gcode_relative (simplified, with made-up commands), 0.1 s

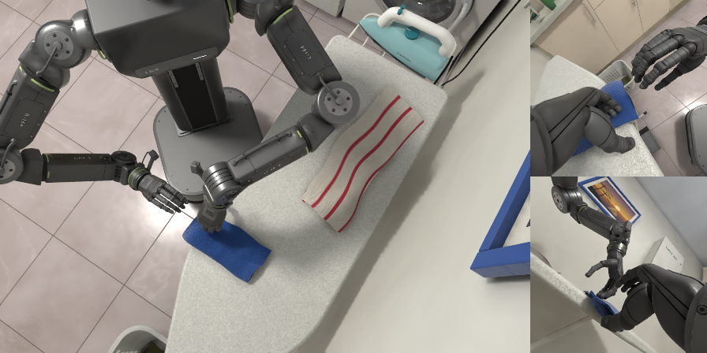R 401 -103 896, 74 56 -38, 30 23 92, 52, tips 13 7 104, 18 71 105, 3 72 105, -10 72 102, -23 74 92. L 447 -29 911, -26 19 -95, -62 72 31, 47, tips 13 -10 104, 18 -70 105, 3 -69 105, -11 -69 102, -23 -71 92. Camera 693 37 2003, -25 8 -96, 31 95 -1

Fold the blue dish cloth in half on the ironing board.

T1 G91 G1 X0.2 Y-0.3 Z-0.2 A0.0 B0.0 C0.0 S52.5
T2 G91 G1 X2.1 Y5.0 Z9.9 A-0.8 B-0.7 C0.0 S47.4
T2 M100 (index) 0.0 0.9 1.0
T2 M100 (ring) 0.0 0.0 -1.0
